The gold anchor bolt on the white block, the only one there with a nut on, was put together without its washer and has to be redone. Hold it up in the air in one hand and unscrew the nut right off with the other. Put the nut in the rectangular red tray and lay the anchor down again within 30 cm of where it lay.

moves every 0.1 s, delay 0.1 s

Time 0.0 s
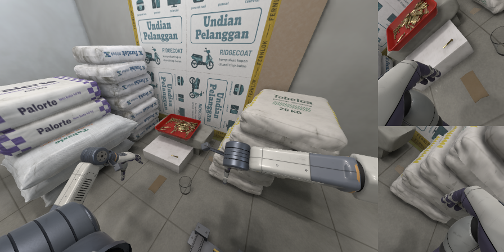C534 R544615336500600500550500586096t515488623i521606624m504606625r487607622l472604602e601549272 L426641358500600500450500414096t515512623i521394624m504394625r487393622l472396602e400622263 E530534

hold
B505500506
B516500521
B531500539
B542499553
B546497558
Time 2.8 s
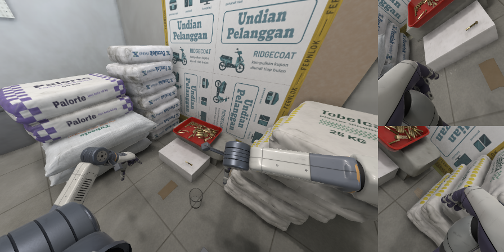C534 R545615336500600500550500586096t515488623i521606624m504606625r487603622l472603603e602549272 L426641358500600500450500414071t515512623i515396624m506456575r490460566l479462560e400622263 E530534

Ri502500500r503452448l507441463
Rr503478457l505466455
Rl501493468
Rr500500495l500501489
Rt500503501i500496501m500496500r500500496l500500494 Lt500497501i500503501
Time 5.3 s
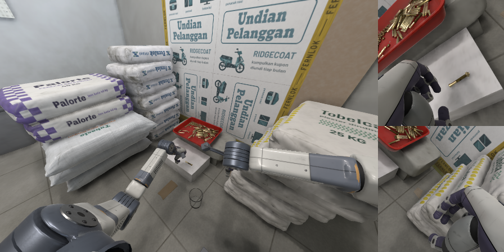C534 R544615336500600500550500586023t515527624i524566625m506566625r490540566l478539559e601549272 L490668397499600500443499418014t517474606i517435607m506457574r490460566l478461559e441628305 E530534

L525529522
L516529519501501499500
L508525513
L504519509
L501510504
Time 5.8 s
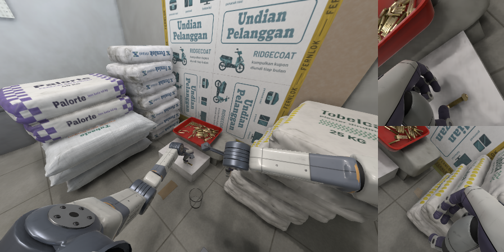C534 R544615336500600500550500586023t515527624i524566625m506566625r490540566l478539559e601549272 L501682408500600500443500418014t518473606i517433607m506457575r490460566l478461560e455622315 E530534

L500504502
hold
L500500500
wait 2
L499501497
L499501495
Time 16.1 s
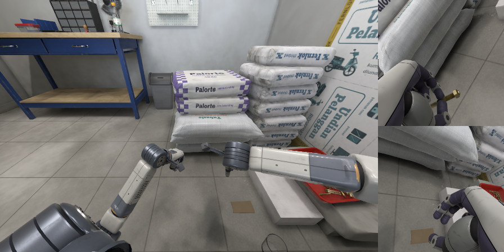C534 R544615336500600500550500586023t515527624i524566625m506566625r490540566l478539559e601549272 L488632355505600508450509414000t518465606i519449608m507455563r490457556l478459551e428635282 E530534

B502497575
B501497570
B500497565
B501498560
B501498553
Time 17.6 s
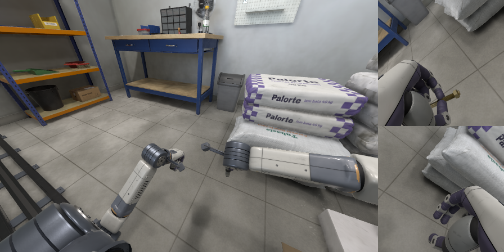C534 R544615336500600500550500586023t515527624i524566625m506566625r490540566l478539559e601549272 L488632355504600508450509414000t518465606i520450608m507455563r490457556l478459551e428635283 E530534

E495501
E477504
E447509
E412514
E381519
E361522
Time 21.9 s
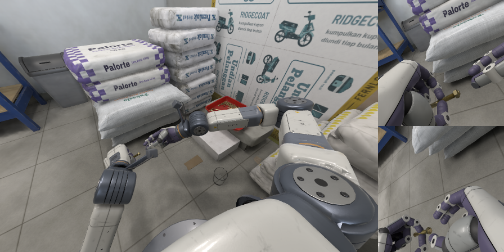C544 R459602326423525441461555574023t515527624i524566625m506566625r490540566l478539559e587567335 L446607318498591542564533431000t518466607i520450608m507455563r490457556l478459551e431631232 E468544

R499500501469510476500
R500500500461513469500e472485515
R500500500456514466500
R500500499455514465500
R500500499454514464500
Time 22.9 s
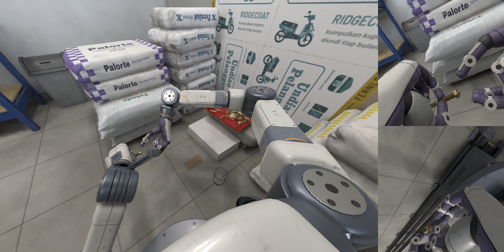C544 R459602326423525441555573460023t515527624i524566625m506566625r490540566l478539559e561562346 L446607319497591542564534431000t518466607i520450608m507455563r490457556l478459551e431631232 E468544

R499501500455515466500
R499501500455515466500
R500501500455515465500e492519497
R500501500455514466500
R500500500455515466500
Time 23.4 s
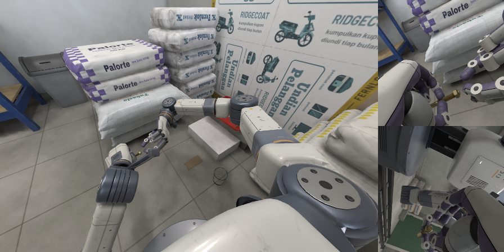C544 R458602326423525441557485419023t515527624i524566625m506566625r490540566l478539559e552571345 L446607319497591542564534431000t518466607i520450608m507455563r490457556l478459551e431631232 E468544

R500501499455515465500
R501500500455515465500e524512494
R501500500455515466500
R500500500455515466500
R500500500456515466500
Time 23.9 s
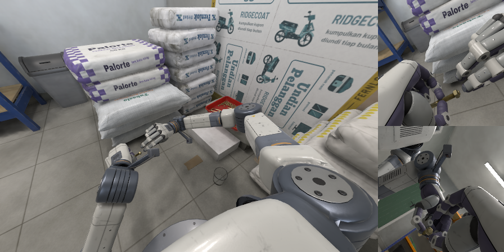C544 R459602326423525441499407462023t515527624i524566625m506566625r490540566l478539559e563579342 L446607319497591542564534431000t518466607i520450608m507455563r490457556l478459551e431631232 E468544

R500500500456515466500e538494491
R501500500456515465500
R501500500455515465500
R500499500457515466500
R500499499463513471500e526486492
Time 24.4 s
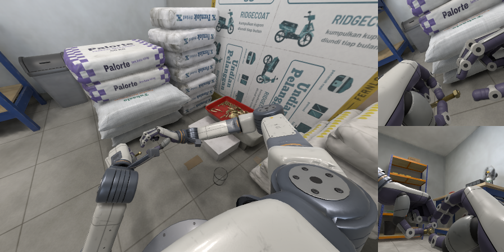C544 R458602326424525441449420532023t515527624i524566625m506566625r490540566l478539559e578576338 L446607319497591542564534431000t518466607i520450608m507455563r490457556l478459551e431631232 E468544

R501499499472510478500
R501500499484505487500
hold
hold
hold
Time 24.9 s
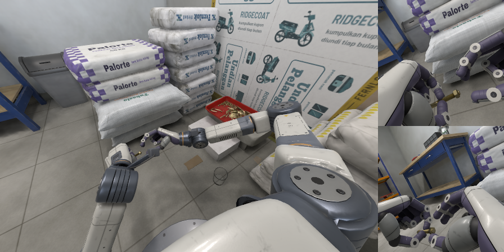C544 R459602326423525441436461566023t515527624i524566625m506566625r490540566l478539559e586571335 L446607319497591542564534431000t518466607i520450608m507455563r490457556l478459551e431631232 E468544

hold
hold
R499500501
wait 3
R499501499
R497502497
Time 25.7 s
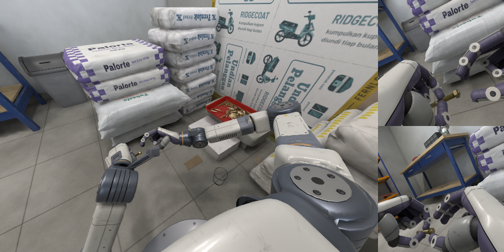C544 R458602326423525441436460566023t515527624i524566625m506566625r490540566l478539559e586571335 L446607319497591542564534431000t518466607i520450608m507455563r490457556l478459551e431631232 E468544

R494503494
R492503493
R492503493
R493502494
R495502495
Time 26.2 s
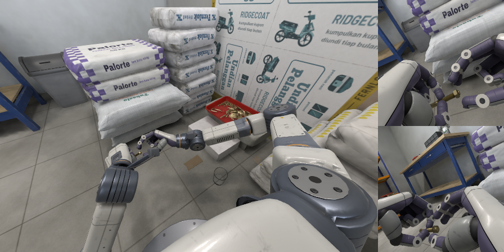C544 R455603323423525441436460566023t515527624i524566625m506566625r490540566l478539559e583575336 L446607319497591542564534431000t518466607i520450608m507455563r490457556l478459551e431631232 E468544

R496502497
hold
hold
hold
Rt500506500i500496501m500495500
hold
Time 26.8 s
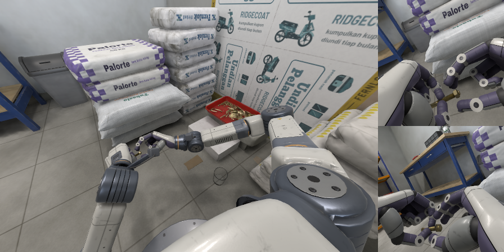C544 R454603322423525441436460566022t515528625i524565625m506565626r490540566l478539559e582576336 L446607319497591542564534431000t518466607i520450608m507455563r490457556l478459551e431631232 E468544

Ri500495500m500495500
Rt500505500i500493500m500495500
Rt500505500i500493500m500495500
Rt500505500i500494500m500494500
Rt500500499i500493499m500499499
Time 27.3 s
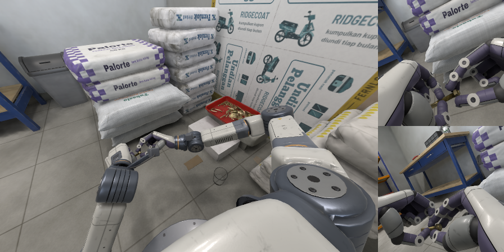C544 R454604322423525441436460566008t515535625i524557626m506558626r490540566l478539559e582576336 L446607319497591542564534431000t518466607i520450608m507455563r490457556l478459551e431631232 E468544

Rt500505498i499497499m500498498
R500500499t500508498m500497498r500500497l501501498
Rt500507498i499500499
Rt500505499r500500497l501500497
Rr500501498l500500498
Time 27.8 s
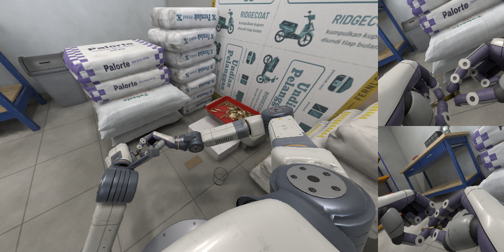C544 R454603322423525441436460566005t516536624i523554625m506558626r490540564l479539557e582576336 L446607319497591542564534431000t518466607i520450608m507455563r490457556l478459551e431631232 E468544

Rt499504499r500501498
Rl500501499
hold
R500500500502500501500
R500500500510497507500
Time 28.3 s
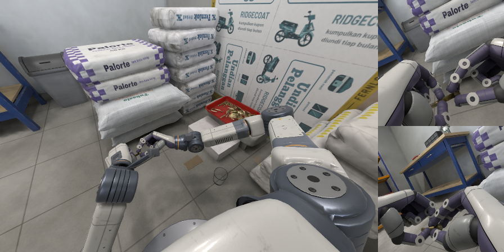C544 R454603322423525441436460566005t515536624i523554625m506558626r490541561l479540555e582576336 L446607319497591542564534431000t518466607i520450608m507455563r490457556l478459551e431631232 E468544

R500500500519494515500
R500501500531490525500
R500501500539487531500e471508509
R500502500544485534500
R500501500545485535500t500505498m500496498r499501499l500500499
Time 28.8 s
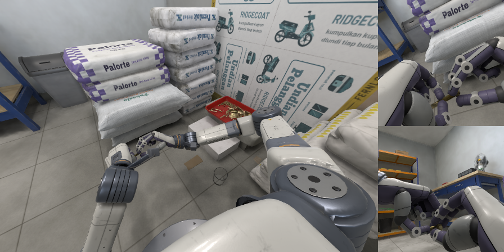C544 R454604322423525441451417528005t515536625i523554625m506558626r490541561l479540555e576579338 L446607319497591542564534431000t518466607i520450608m507455563r490457556l478459551e431631232 E468544

R500501500545485535500t500506498r499501498
R500501500545485535500e462501508 Lt502488494
R500500501545485535500l500500499
R499500501544485534500r500500499
R499500501544485534500
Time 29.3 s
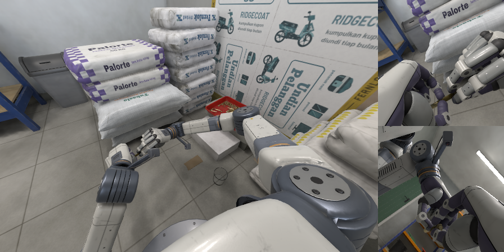C544 R454605322423525442516418445005t515536624i523554625m506558625r490542560l478540554e555580343 L446608319497591542564534431000t518466606i520450607m507455563r490457556l478459551e431631232 E468544

R499500501545485534500e477483507
R499500501545485534500
R499500501546485535500
R499500501545485534500e501476505
R500499501545485534500
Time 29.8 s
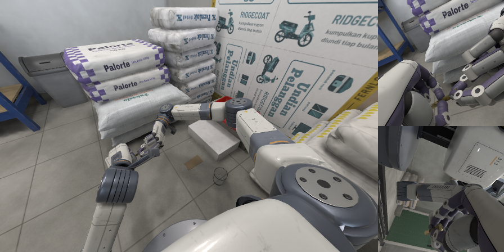C544 R454605323423525441561500420005t515536624i523554625m506558625r490541559l478540554e549571346 L446607319497591542564534431000t518466606i520450607m507455563r490457556l478459551e431631232 E468544

R500499501545485534500
R500499501545485535500
R499499500545485535500e525482500
R500499500545485534500
R500498500545486534500
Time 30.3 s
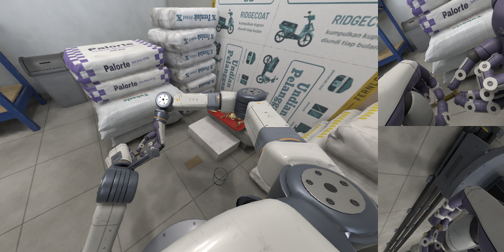C544 R454605323423525441549582470005t515536624i523554625m506558625r490541559l478540554e559562346 L446608319497591542564534431000t518466606i520450607m507455563r490457556l478459551e431631232 E468544

R500499500545486535500
R500499500545486535500
R501499500545486534500
R501500500545486534500e533505489
R501500499543486533500
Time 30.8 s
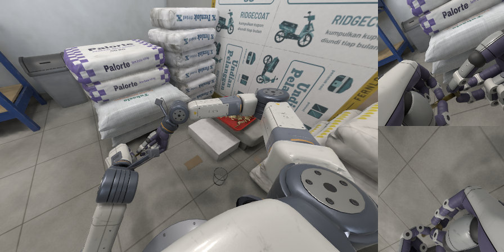C544 R453604323423525441498591542005t515536624i523554625m506558625r490541559l478540554e572563343 L446608319498591542564534431000t518466606i520450607m507455563r490457556l478459551e431631232 E468544

R501500498536488529500
R501500499528491522500t499504499
R501501500515496512500t500501500i500499500m500499500
R501502500506499505500t500499500i500501500m500501500
Rt500497500i500503500m500503500
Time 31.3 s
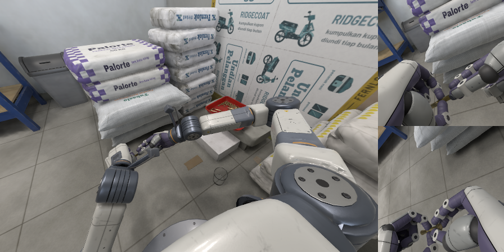C544 R454603322423525441460553575006t515536624i524555625m506559626r490541559l478540554e582568338 L446607319498591542564534431000t518466606i520450607m507455563r490457556l478459551e431631232 E468544

R501502500499501499500t500495500i500506500m500505500
R501501500497501498500t500491500i501512500m500508499r500500502l500500502
R501501500495501496500t500494500i500512500m500505500
R500501500488504491500i500507500
R499501500480507484500i500501500r500500502l500500502
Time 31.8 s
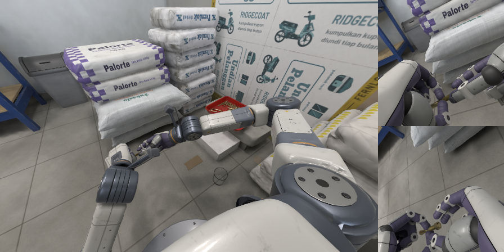C544 R454604322423525441465561571024t515528624i524568625m506567626r490541561l478540556e582567338 L446607319497591542564534431000t519466606i520450607m507455563r490457556l478459551e431631232 E468544

R499501501469511476500i500498500r500500502
R500500501461513469500r500500502e474481513
R500499500456514466500r500500502l501500502
R500499499455513466500r500500502
R500500499455514466500
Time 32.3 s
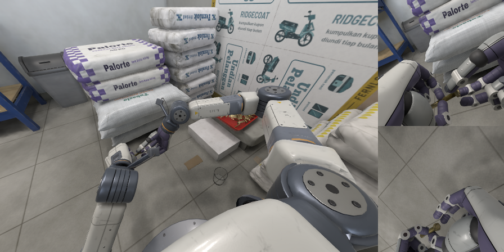C544 R454604323423525442511596527024t515527624i524566625m506566626r490541564l478540558e573561343 L446607319497591542564534431000t519466606i520450607m507455563r490457556l478459551e431631232 E468544

R500500499455514465500r500499501l500499501
R499500500455514465500r500499501
R499500500455514465500e468507504
R500500500455514465500
R500500500456514466500l501500500
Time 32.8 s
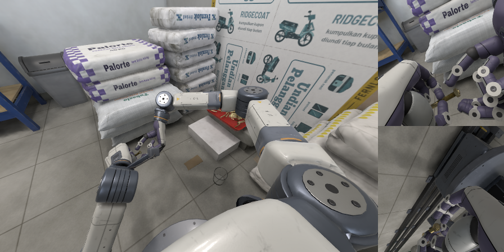C544 R454604322423526441562555444024t515527624i524566625m506566626r490540566l478539559e554563347 L446607319497591542564534431000t519466606i520450607m507455563r490457556l478459551e431631232 E468544

R500501500455515466500
R500501500455515466500
R500501499455515466500e494520496
R500501499455515466500
R500500500455515466500
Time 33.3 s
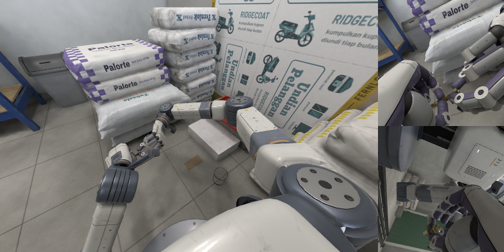C544 R454604322423525441553472420024t515527624i524566625m506566626r490540566l479539559e548572345 L446607319497591542564534431000t519466606i520450607m507455563r490457556l478459551e431631232 E468544

R500501500456515466500
R500500500456515466500
R500500500455515465500e529509494
R501500500455515466500
R500500500456515466500
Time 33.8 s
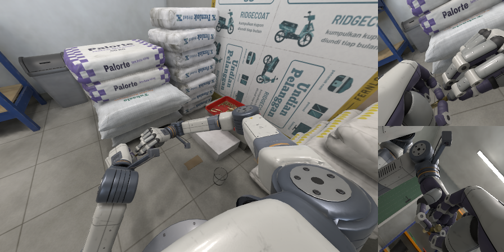C544 R454604322423525441491405470024t515527624i524566625m506566626r490540566l479539559e560580342 L446608319497591542564534431000t519466606i520450607m507455563r490457556l478459551e431631232 E468544

R501500500455515465500e538497492
R500499500455515466500
R501500500455515466500
R500500500457515467500e532488492
R501500500465512472500
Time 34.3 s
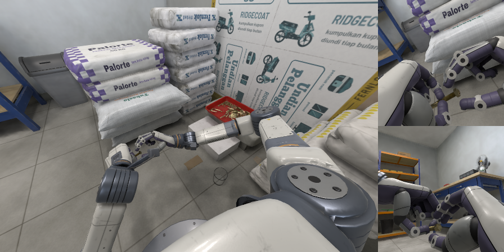C544 R454604323423524441442434548024t515527624i524566625m506566626r490540566l479539559e578577338 L446608319497591542564534431000t519466606i520450607m507455563r490457556l478459551e431631232 E468544

R501500499475508479500
R500500499486505488500
hold
hold
R500500501500500500500t500504500i500496500m500494499
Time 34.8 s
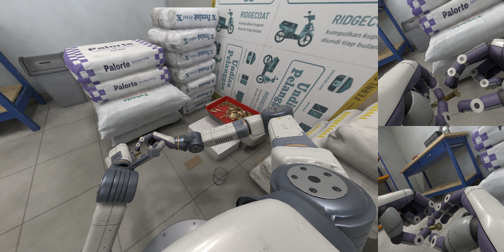C544 R454604322423525441436460566024t515527624i524566625m506566626r490540566l479539559e582576336 L446607319497591542564534431000t519466606i520450607m507455563r490457556l478459551e431631232 E468544

hold
Rt500504500i500496500m500494500
Rt500504500i500495500m500496500
Rt500504500m500496500
Rt500504500i500495500m500495500
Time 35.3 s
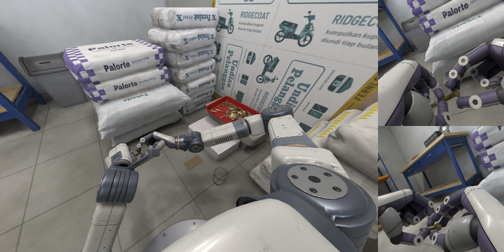C544 R454604322423525441436460566011t515533624i524559625m506559625r490540566l479539559e582576336 L446607319497591542564534431000t519466606i520450607m507455563r490457556l478459551e431631232 E468544

Rt500504500i500495500m499500500
Rt499500500i500495500m500501500
Ri500495500
Rt500503499i499499499m500497499
Rt501506499i499499499m500496499r500500498l500500498
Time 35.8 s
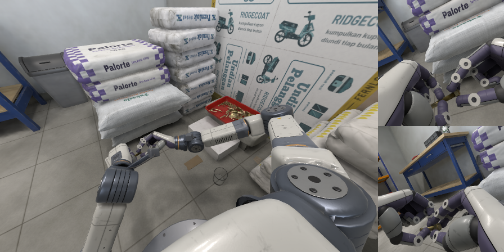C544 R454604322423525441436460566007t515534624i524554626m506559626r490540566l479539559e582575336 L446607319497591542564534431000t518466606i520450607m507455563r490457556l478459551e431631232 E468544

Rr500500497
Ri499498499l500500497
Rt500504499r500500497
Rr500501498l500501498
hold
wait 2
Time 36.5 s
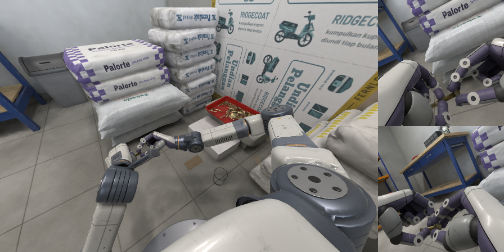C544 R454604322423525441436460566006t515536625i523555625m506558626r490541561l478540555e582576336 L446607319497591542564534431000t518466606i520450607m507455563r490457556l478459551e431631232 E468544

R501500499
hold
hold
hold
R500500500509497508500
R500500500520493516500
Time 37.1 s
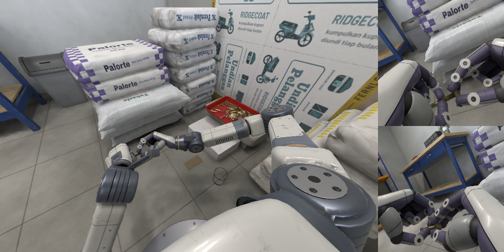C544 R454604322423525441436460566006t515536625i523555625m506558626r490541561l478540555e582576336 L446607319497591542564534431000t518466606i520450607m507455563r490457556l478459551e431631232 E468544

R500501500532489525500
R500501500540487531500
R500501500544486534500t499504498r500500499
R500501500545485535500t499505498m500496498l501500499e463507509
R500501500545485535500r500501498
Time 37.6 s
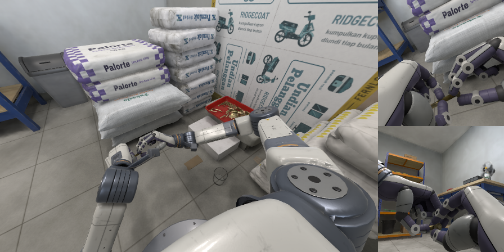C544 R454604322423525442456413520006t515536624i523555625m506558626r490541561l478540555e572580339 L446607319497591542564534431000t518466606i520450607m507455563r490457556l478459551e431631232 E468544

R500501500545484535500
R500501500545485534500i500498500l500500499
R500500500545485534500e467491508
R500500500544485534500
R500500501544484534500m500497499
